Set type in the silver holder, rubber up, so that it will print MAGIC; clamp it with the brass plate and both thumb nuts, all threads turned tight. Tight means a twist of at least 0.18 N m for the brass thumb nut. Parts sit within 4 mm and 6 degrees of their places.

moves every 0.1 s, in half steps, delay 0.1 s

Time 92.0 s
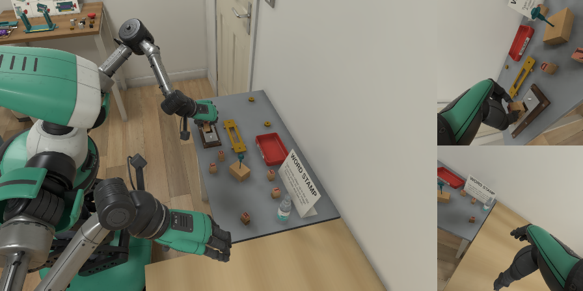C546 R487634310500600500600500510096t515488623i521606624m504606625r487607622l472604602e408634264 L487671442489587549403500478007t517469624i515439626m506455563r490457556l478458551e428607486

L497518501
L500512500t501487496
L500506500
hold
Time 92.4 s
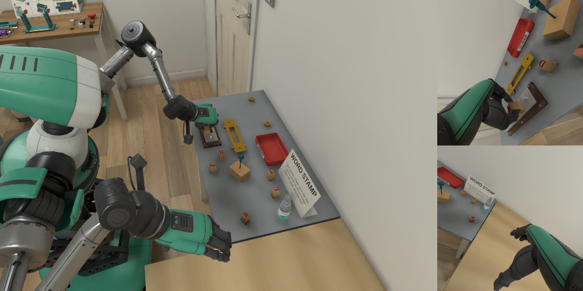C546 R487634310500600500600500510096t515488623i521606624m504606625r487607622l472604602e408634264 L487674442489587549403500476007t517469624i515439626m506455563r490457556l478458551e429608485

L498502499
hold
hold
hold
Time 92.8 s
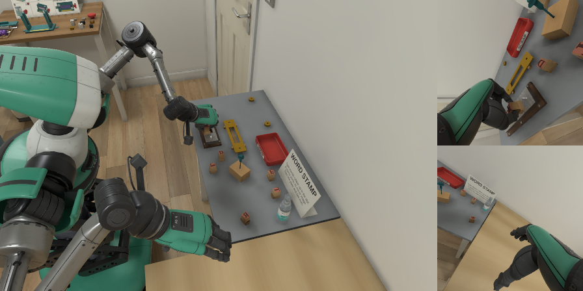C546 R487634310500600500600500510096t515488623i521606624m504606625r487607622l472604602e408634264 L487675442489587549403500477007t517469624i515439626m506455563r490457556l478458551e429608486

L502500501
L504500506499504502500
L506502508501506503500t500487496i503515495
L508502509501506503500
L508502507500506500500
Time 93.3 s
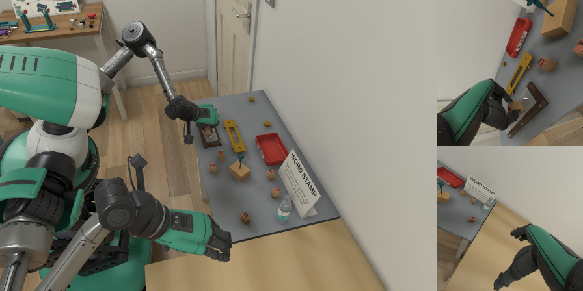C546 R487634310500600500600500510096t515488623i521606624m504606625r487607622l472604602e408634264 L488675443489586550402499480007t516469624i516439626m506455563r490457556l478458551e428609487

L508502507500506500500
L506502508501506503500
L501502509
L499504510
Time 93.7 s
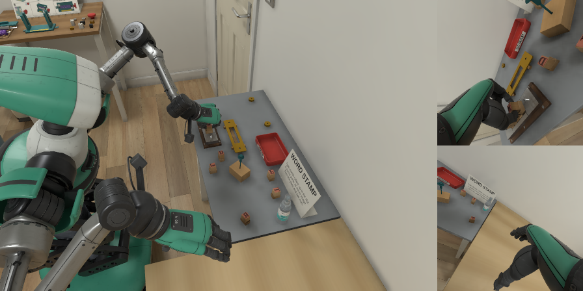C546 R487634310500600500600500510096t515488623i521606624m504606625r487607622l472604602e408634264 L490676445490586550401498484007t516469624i517439626m506455563r490457556l478458551e427610488

L496504511
L496504511
L497504509e492494506
L497506508e495496502
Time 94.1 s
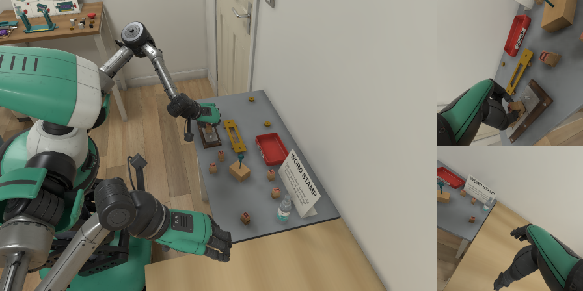C546 R487634310500600500600500510096t515488623i521606624m504606625r487607622l472604602e408634264 L489677448490586550401498484007t516469624i517439626m506455563r490457556l478458551e426610490

L499508502
L500510500
L500510500
L497512501
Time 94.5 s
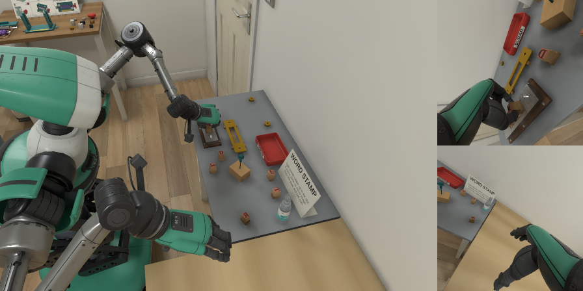C546 R487634310500600500600500510096t515488623i521606624m504606625r487607622l472604602e408635264 L489679448490586550401498483007t516469624i516439626m506455563r490457556l478458551e426610490

L498512499
L500510500
L500508500
L500506500
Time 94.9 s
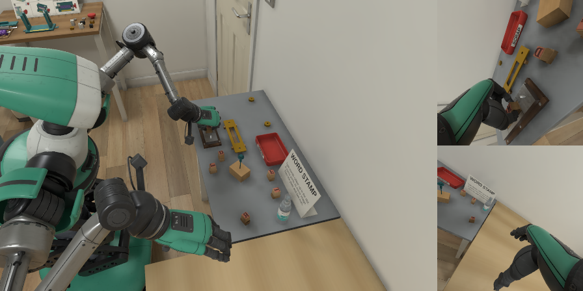C546 R487634310500600500600500510096t515488623i521606624m504606625r487607622l472604602e408634264 L489681448490586551401498483007t516469624i516439626m506455563r490457556l478458551e427611490

hold
L500500500
hold
hold
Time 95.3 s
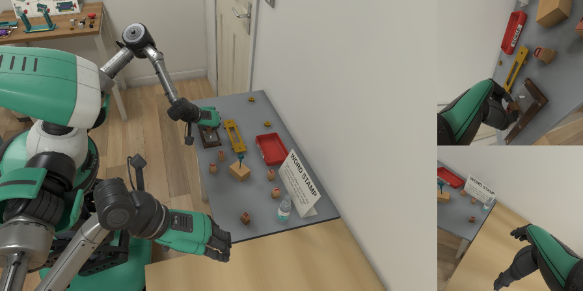C546 R487634310500600500600500510096t515488623i521606624m504606625r487607622l472604602e408635264 L489681448490586551401498483007t516469624i516440626m506455563r490457556l478458551e427611489

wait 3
Lt501488496i501514495
L499500502t501494499i501507498
Lt500501500i501500500
Li501499500
Lt500501500i500498500
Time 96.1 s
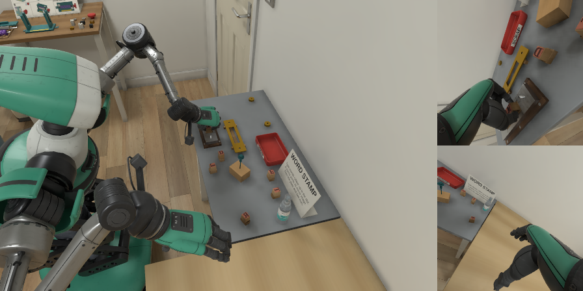C546 R487634310500600500600500510096t515488623i521606624m504606625r487607622l472604602e408635264 L489681448490586551401498484010t516471624i517438626m506455563r490457556l478458551e427611490

Lt500502500i500498500
Lt500503500i500497500
Lt499506500i499493500m500499503r500502503l500500502
Lt500504500m500501506r500502506l501502505
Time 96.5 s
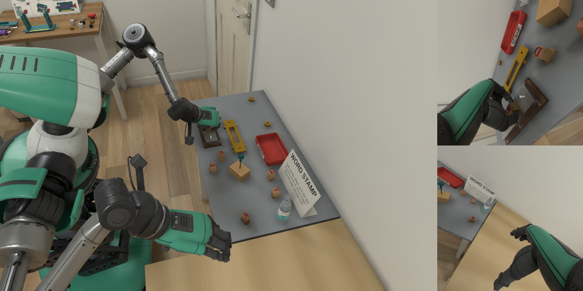C546 R487634310500600500600500510096t515488623i521606624m504606625r487607622l472604602e408635264 L489681448490586551401498484015t516474624i516435626m506455564r490458556l478458551e427612490

Lt500501500m500500506r500501504l501503505
Lt500499500m500501507r500499505l501502505
L498490499r500500505l500500503
L498478499m500501504l500500502
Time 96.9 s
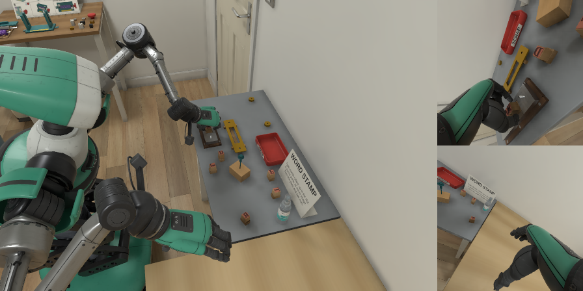C546 R487634310500600500600500510096t515488623i521606624m504606625r487607622l472604602e408635264 L489681448490586550401498483018t516476624i516430626m506456572r490459563l478460558e427611490

L500468500m500500502l500500502
L500464500
L500472500m500500501
hold
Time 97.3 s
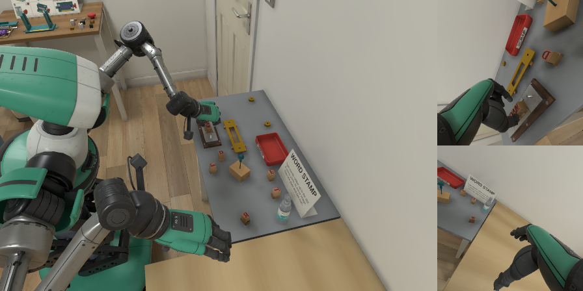C546 R487634310500600500600500510096t515488623i521606624m504606625r487607622l472604602e408634264 L489674448490586550401498484018t516475624i516430626m506456574r490459566l478461559e425610490

hold
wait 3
Lt499505501i500494501m500500505
Lt499516502i502484502m499497522
Lt499528501i502473500m498475544
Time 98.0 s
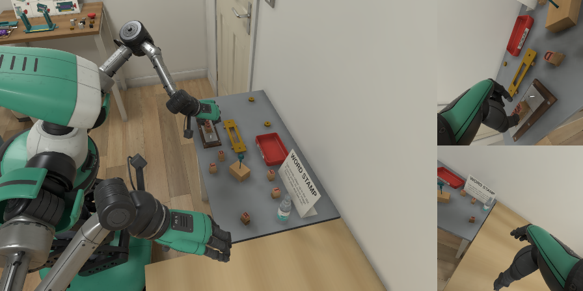C546 R487634310500600500600500510096t515488623i521606624m504606625r487607622l472604602e408635264 L489674448490586550401498483021t515478625i516426627m506457577r490459566l478461559e425610490

Lt500531498i506472497m500443544
Li506480497m501446527
Li505490498m502462507
Lm501484499
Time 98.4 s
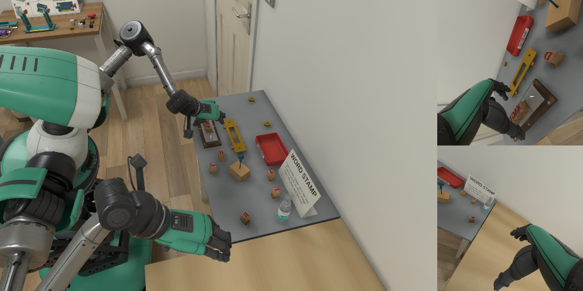C546 R487634310500600500600500510096t515488623i521606624m504606625r487607622l472604602e408635264 L489674448490586550401498483096t515510624i522395624m506404626r490459566l478461559e425610490

Li501500500
hold
L506498500494500498500t500492501i500508501m500505500
L526496498484498497500t500486501i500514501m500511500
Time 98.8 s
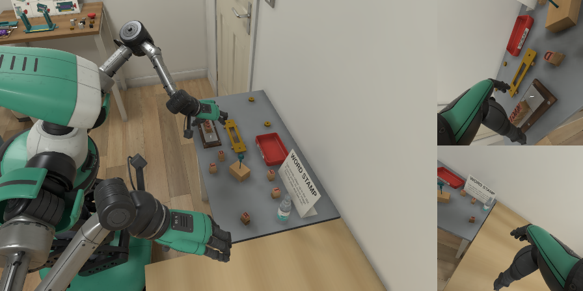C546 R487634310500600500600500510096t515488623i521606624m504606625r487607622l472604602e408635264 L489674448490586550401498484096t515511623i523394624m506394625r490459566l478461559e425610491

L546496497475496493500t500485501i500514501m500513501
L559498495468496493500t500488500i500512500m500513500e502514507
L563498496465496492500t500490500i500510500m500512500
L565498495465496490500t500494500i500504500m500510500
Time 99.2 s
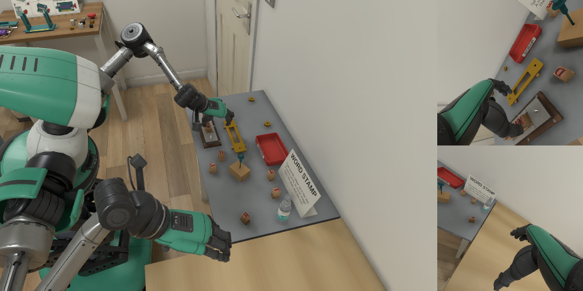C546 R487634310500600500600500510096t515488623i521606624m504606625r487607622l472604602e408635264 L500674446492594532402498481069t515494624i523412626m506410625r490459566l478461559e425613493

L561506495465496490500t500496500i500504500m500505500
L552520497465496490500t500498500i500501500m500501500
L539528498469496492500t500493500i500504500m500501500r500500499l501500499
L521528501479496493500t500501500i501500500r500500501l501500500
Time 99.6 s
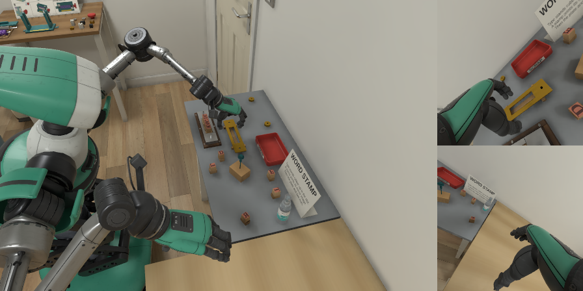C546 R487634310500600500600500510096t515488623i521606624m504606625r487607622l472604602e408635264 L512677444497600508402499478058t515489624i523417626m506416625r490459566l478461559e426620495

L506522500487498494500t500501500i500501500
L498514499
L498508499
L500506500e501496496
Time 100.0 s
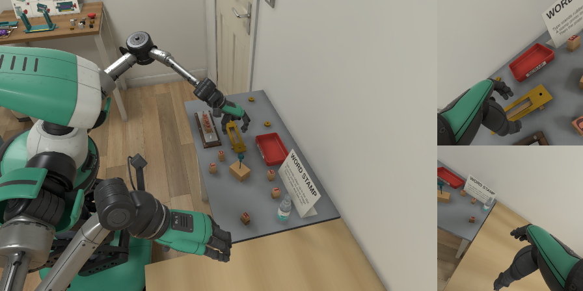C546 R487634310500600500600500510096t515488623i521606624m504606625r487607622l472604602e408635264 L514681444501600500403500477056t515489624i523418626m506417625r490459566l479461559e426622497

L500504500
hold
hold
L500500500
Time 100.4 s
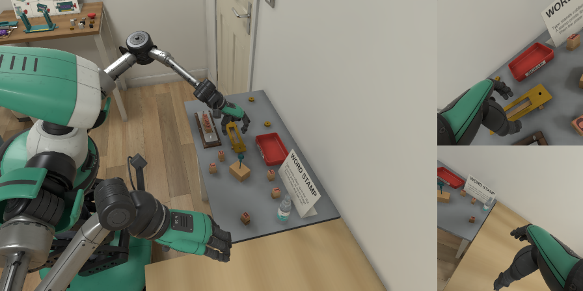C546 R487634310500600500600500510096t515488623i521606624m504606625r487607622l472604602e408634264 L514682444501600500403500477056t515489624i523418626m506417625r490459566l479461559e426622496

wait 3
L500502500
L499506502
L499510502
L499510502
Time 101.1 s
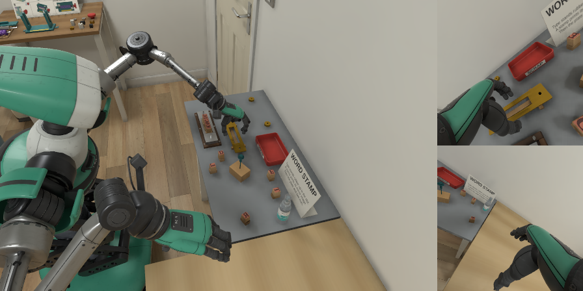C546 R487634310500600500600500510096t515488623i521606624m504606625r487607622l472604602e408634264 L514683444501600500403500477056t515489624i523418626m506417625r490459566l479461559e426622496

L499508502499500502500
L499508502
L499508502
L499508502
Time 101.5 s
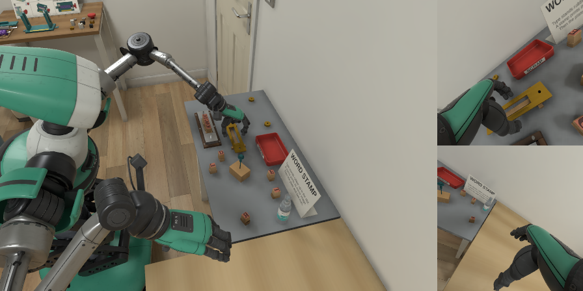C546 R487634310500600500600500510096t515488623i521606624m504606625r487607622l472604602e408634264 L514685445500600500403499477056t515489624i523418626m506417625r490459566l479461559e426623497

L499508502
L499508502
L499508502
hold
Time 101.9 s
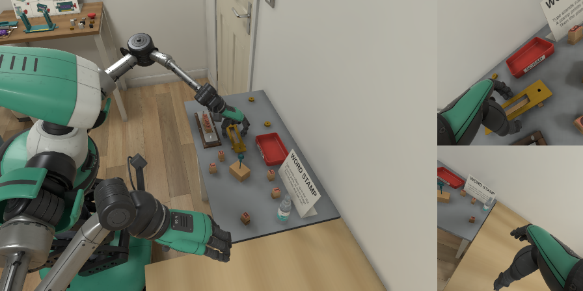C546 R487634310500600500600500510096t515488623i521606624m504606625r487607622l472604602e408634264 L514687445500600500403500477056t515489624i523418626m506417625r490459566l479461559e426624497

L498504499
L498504499
L500500500
L500498500
hold
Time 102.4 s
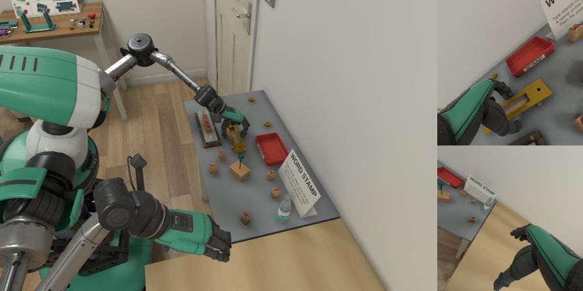C546 R487634310500600500600500510096t515488623i521606624m504606625r487607622l472604602e408634264 L514688445500600500403500477056t515489624i523418626m506417625r490459566l479461559e426624497

hold
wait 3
L500496500
L500492500t500498500i500503500m500503500
Lt500495500i500505500m500505500
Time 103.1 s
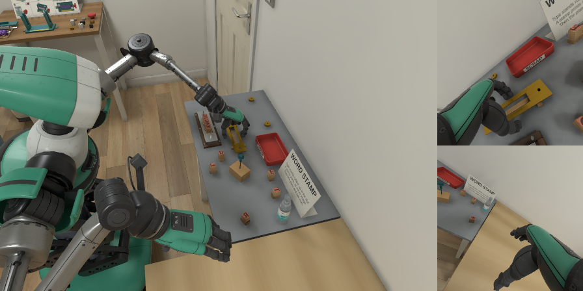C546 R487634310500600500600500510096t515488623i521606624m504606625r487607622l472604602e408634264 L514687445500600500403500477056t515488624i523419626m506418625r490459566l479461559e426624497

Lm500505500
Lt500496500i500505500m500505500
Lt500496500i500505500m500505500
Lt500496500i500505500m500505500
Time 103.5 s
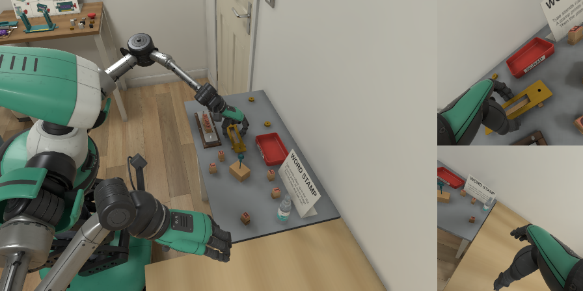C546 R487634310500600500600500510096t515488623i521606624m504606625r487607622l472604602e408634264 L514687445500600500403500477044t515483624i523425626m506424625r490459566l479461559e426624497

Lt500496500i500502500m500505500
Lt500498499i500502499m500501499
Lt501492499i500504499m500503499r500500498l500500499
Lt501486498i500507499m500505498r500500497l500500497
Lt501485498m500506498
Lt501485497i499508499m500508498r500500497
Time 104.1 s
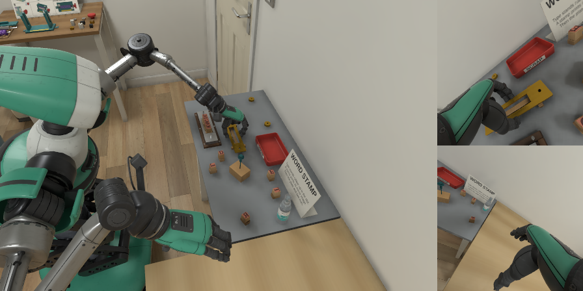C546 R487634310500600500600500510096t515488623i521606624m504606625r487607622l472604602e408634264 L514687445500600500403500477040t515481624i524427625m506426625r490460564l479460557e426624497

Li499509498r500500497l501499498
Ll501499498
Lr500500497l501499498
Ll500500498
Li499507499r500499497l500500498
L498496499
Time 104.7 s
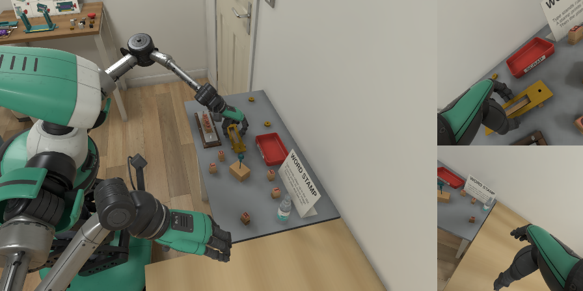C546 R487634310500600500600500510096t515488623i521606624m504606625r487607622l472604602e408634264 L514687445500600500403500477040t515481624i524427625m506427625r490459559l479460553e426624497

L498478499r500499497l500499498
L497456501
L487438506
L473432512502500501500i499508498r500499499l500499499
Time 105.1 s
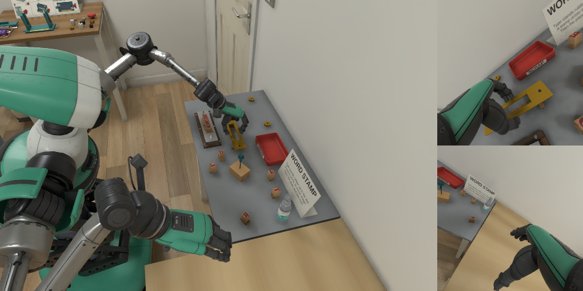C546 R487634310500600500600500510096t515488623i521606624m504606625r487607622l472604602e408634264 L513679445500600499403500477040t515481624i524427625m506427625r490459557l478459552e424622498

L448446522e457484527
L426468532e436496544
L416486537500500500500e429508547
L420496536
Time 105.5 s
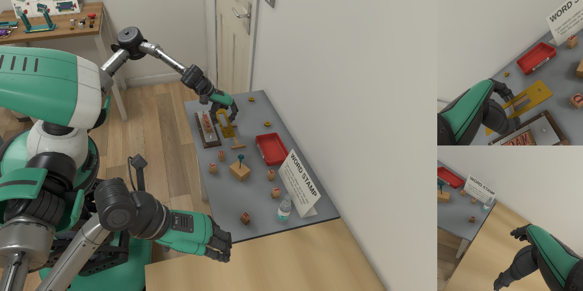C546 R487634310500600500600500510096t515488623i521606624m504606625r487607622l472604602e408635264 L499671452500600500403500477040t515481624i523427625m506427625r490458556l478458551e412621506

L430500531
L443506525
L465512516
L483514507
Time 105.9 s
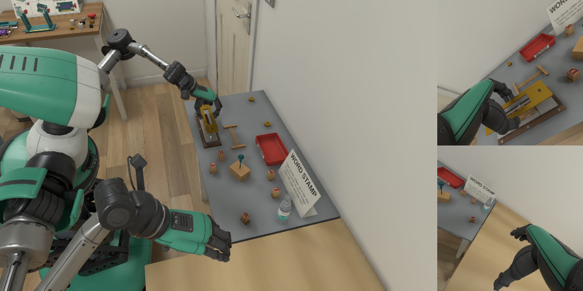C546 R487634310500600500600500510096t515488623i521606624m504606625r487607622l472604602e408634264 L487673457500600500403500477040t515481624i523427625m506427625r490458556l478458551e401626512

L495512502
L497508501
L500504500
L500502500
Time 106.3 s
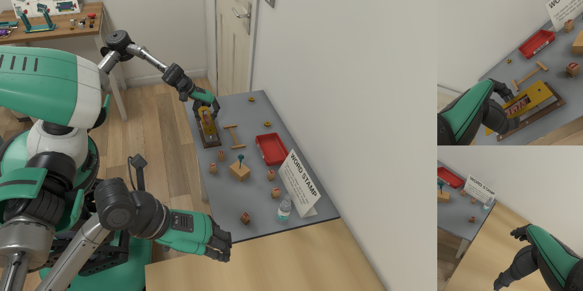C546 R487634310500600500600500510096t515488623i521606624m504606625r487607622l472604602e408634264 L486675457500600500403500477040t515481624i523427625m506427625r490458556l478458551e401627513

hold
L498500499
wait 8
L500496500
L498492499500502500500
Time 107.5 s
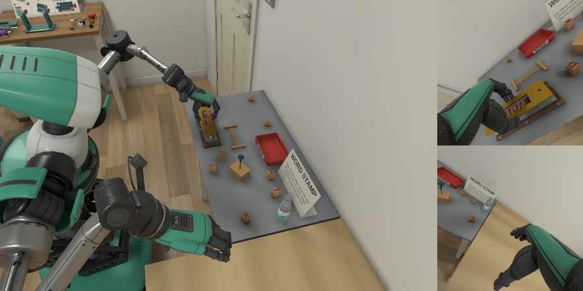C546 R487634310500600500600500510096t515488623i521606624m504606625r487607622l472604602e408634264 L486675457500600500403500477040t515481624i523427625m506427625r490458556l478458551e401627513

L498490499
L498496499
L498502499
L498508499
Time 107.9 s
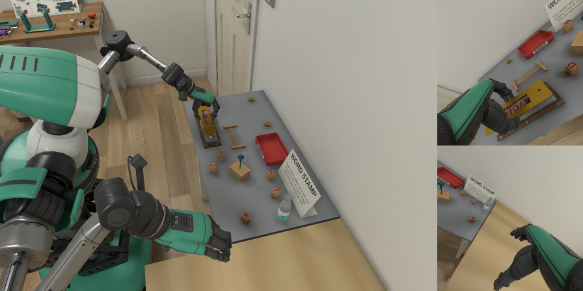C546 R487634310500600500600500510096t515488623i521606624m504606625r487607622l472604602e408634264 L486674457500600500402500478040t515481624i523427625m506427625r490458556l478458551e401627513

L500508500
L500508500
L499506502
L497508501
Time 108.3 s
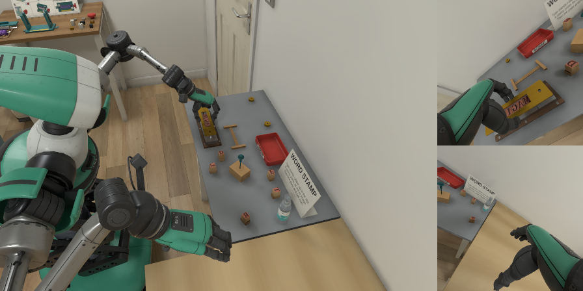C546 R487634310500600500600500510096t515488623i521606624m504606625r487607622l472604602e408634264 L486677457499600500402499478040t515481624i523427625m506427625r490458556l478458551e401628513

L498508499
L500508500
L500510500
L500498500500500500500
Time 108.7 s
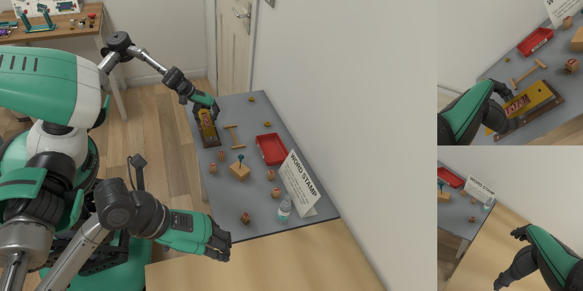C546 R487634310500600500600500510096t515488623i521606624m504606625r487607622l472604602e408634264 L486678457500600500402500478040t515482624i523428625m506428625r490458556l478458551e401628513

Lt500485497i500506499r500499500
hold
hold
hold
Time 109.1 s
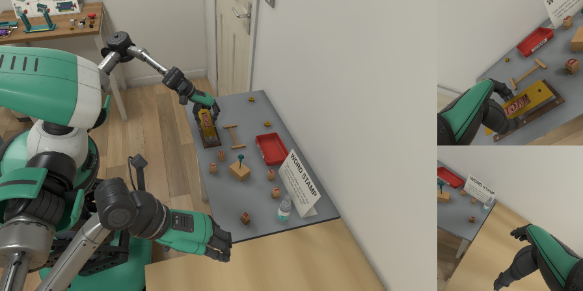C546 R487634310500600500600500510096t515488623i521606624m504606625r487607622l472604602e408634264 L486678457500600500402500478040t515482624i524427625m506427625r490457556l478458551e401628513

hold
hold
L498488499
L498480499
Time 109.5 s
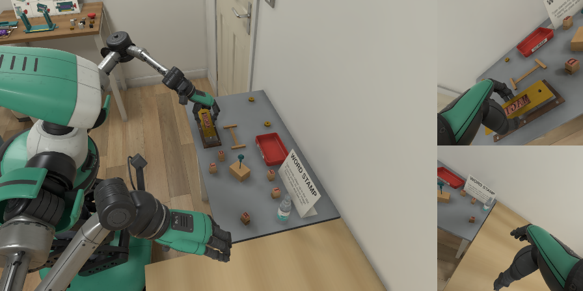C546 R487634310500600500600500510096t515488623i521606624m504606625r487607622l472604602e408634264 L486677457500600500402500478040t514482624i524427625m506427625r490457556l478458551e401628513

L497478501
L499482502t502484497
L500488500
L500492500
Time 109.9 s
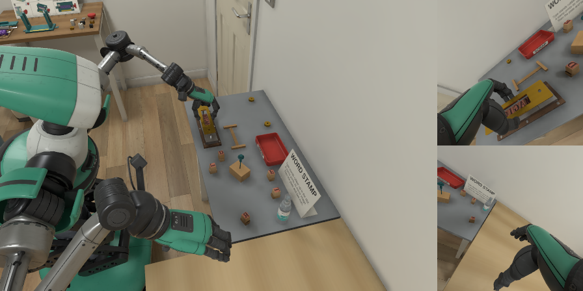C546 R487634310500600500600500510096t515488623i521606624m504606625r487607622l472604602e408634264 L486674458500600500402500478040t515481624i524427625m506427625r490457556l478458551e400628513

L498492499
hold
hold
L500498500
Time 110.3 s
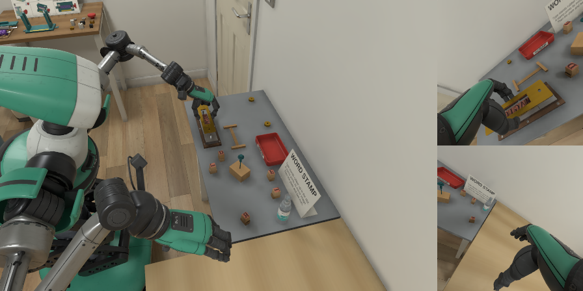C546 R487634310500600500600500510096t515488623i521606624m504606625r487607622l472604602e408634264 L486673457500600500402500478040t515481624i524427625m506427625r490457556l478458551e400627513

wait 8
L500498500499500502500
L504500499500500506500
L507504498500500506500
L505508498499498504500
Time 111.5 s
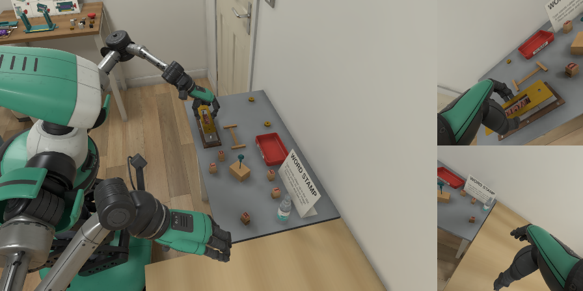C546 R487634310500600500600500510096t515488623i521606624m504606625r487607622l472604602e408634264 L486674457497600500403497478040t515481624i524427625m506427625r490457556l478458551e402627512

L502510501
L499510502
L497510501
L498510499
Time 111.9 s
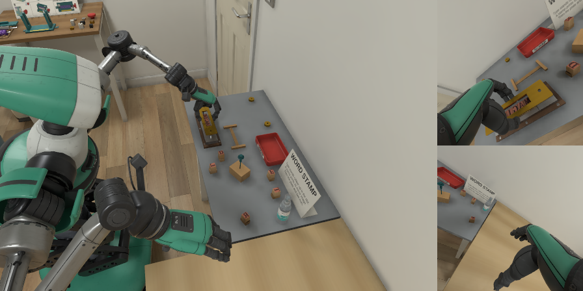C546 R487634310500600500600500510096t515488623i521606624m504606625r487607622l472604602e408634264 L487676457496600500403496477040t515481624i524427625m506427625r490457556l478458551e402627512

L500508500
L500508500
L500506500
L498506499
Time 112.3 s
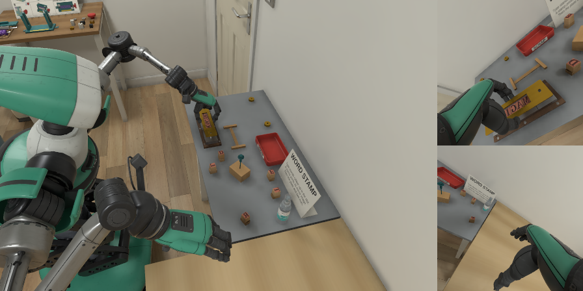C546 R487634310500600500600500510096t515488623i521606624m504606625r487607622l472604602e408634264 L487678457496600500403496477040t515481624i524427625m506427625r490457556l478458551e402628512

L498508499
L500508500
L500508500
L500508500
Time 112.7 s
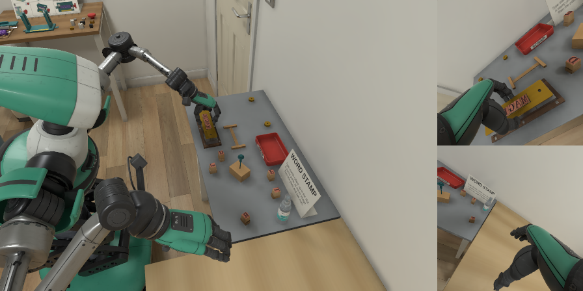C546 R487634310500600500600500510096t515488623i521606624m504606625r487607622l472604602e408634264 L487680457496600500403496477040t515481624i524427625m506427625r490457556l478458551e403629512

L498508499
L498506499
L500504500
L500502500
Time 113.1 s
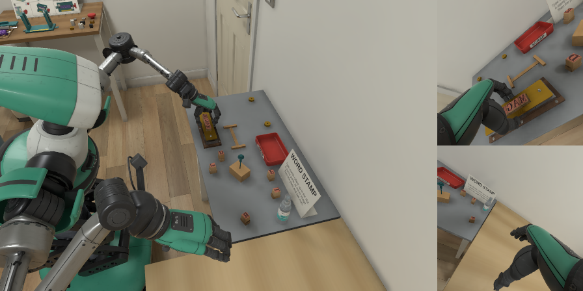C546 R487634310500600500600500510096t515488623i521606624m504606625r487607622l472604602e408634264 L487682457496600500403496477040t515481624i524427625m506427625r490457556l478458551e403629512

L500504500
hold
hold
hold
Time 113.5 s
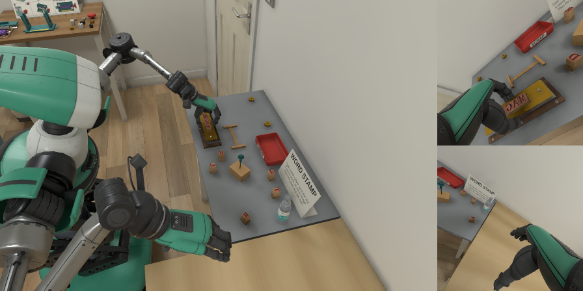C546 R487634310500600500600500510096t515488623i521606624m504606625r487607622l472604602e408634264 L487683457496600500403496477040t515481624i524427625m506427625r490457556l478458551e403629512

hold
L498500499t501492499i500504500m500504499
Lt500501500i500501500m500501500
Li500499500m500499500
Lt500502500i500498500m500498500
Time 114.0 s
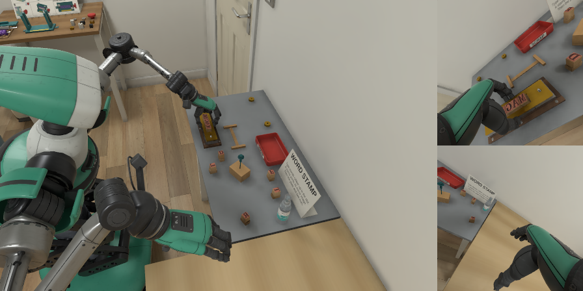C546 R487634310500600500600500510096t515488623i521606624m504606625r487607622l472604602e408634264 L487683457496600500403496477042t515483624i524426625m507427625r490457556l478458551e403629512

Lt500502500i500498500
Lt500503500i500497500m500497500
Lt500505500i500493500m500493500r500502503l501502502
Lm500493500r500503504l500501502
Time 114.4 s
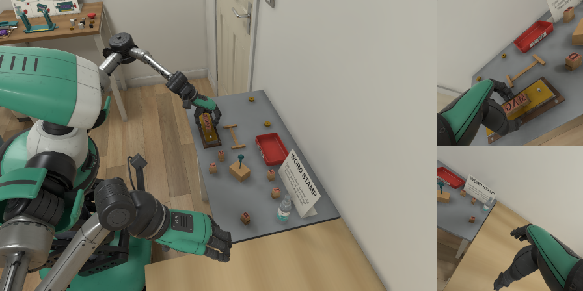C546 R487634310500600500600500510096t515488623i521606624m504606625r487607622l472604602e408634264 L487683457496600500403496477049t515486624i524422625m507422625r490457557l478458551e403629512

Li500496500m500496500r500502506l500501504
Ll500501503
L500486500l501502504
L500466500r500500502l501502503e494484500
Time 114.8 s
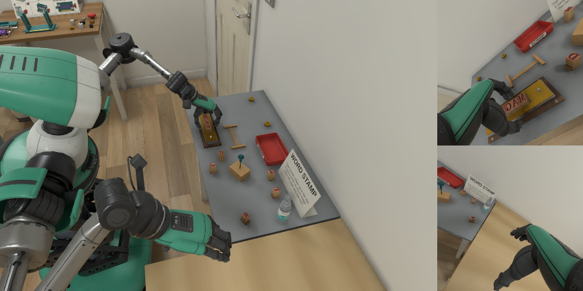C546 R487634310500600500600500510096t515488623i521606624m504606625r487607622l472604602e408634264 L487682457496600500403496477056t515489624i524418625m507418625r490460562l478460556e403629512

L511454510500498500500t500494500i500505500m500505500r500500504l501501504
L532458530500494500500
L552474552500488500500i500505500m500505500
L567488565501486498500t500496500i500505500m500505500
